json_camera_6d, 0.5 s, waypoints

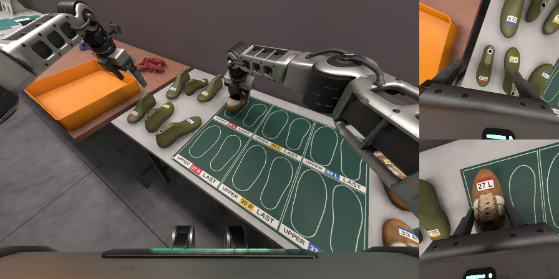R 134 -194 636, 20 35 91, 82 45 -36, 65. L -306 -235 549, 13 37 92, 90 34 -27, 110. Base. Head 0 53. Camera 447, 0 -61 -80
{"right": {"position": [0.134, -0.194, 0.636], "rotation": [0.541, -0.818, 0.196, 0.817, 0.455, -0.356], "gripper": 0.065}, "left": {"position": [-0.306, -0.235, 0.549], "rotation": [0.416, -0.862, 0.290, 0.900, 0.345, -0.266], "gripper": 0.110}, "base": [0.000, 0.000, 0.000], "head": [0.001, 0.919]}

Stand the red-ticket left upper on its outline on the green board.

{"right": {"position": [0.134, -0.174, 0.662], "rotation": [0.541, -0.820, 0.187, 0.816, 0.458, -0.352], "gripper": 0.079}, "left": {"position": [-0.306, -0.235, 0.549], "rotation": [0.416, -0.862, 0.289, 0.900, 0.345, -0.266], "gripper": 0.110}, "base": [0.000, 0.000, 0.000], "head": [0.002, 0.919]}
